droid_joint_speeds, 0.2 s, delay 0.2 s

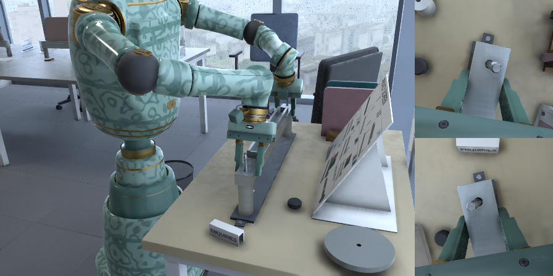R joints 82 42 -93 93 -149 112 107, 500 -288 113, -1 -30 -95, -100 0 1, 40. L joints 78 26 -87 88 107 -123 14, 500 178 111, 0 30 -95, 100 0 0, 40. Torso joints 328. Base. Camera 743 -1126 559, -35 85 -38, 93 37 -4

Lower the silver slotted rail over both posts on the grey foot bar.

[0.01, -0.01, 0.00, -0.01, 0.00, 0.01, 0.01, 0.42, 0.00, 0.00, 0.00, 0.00, 0.00, 0.00, 0.00, 0.42, 0.000, 0.000, 0.000, 0.00]
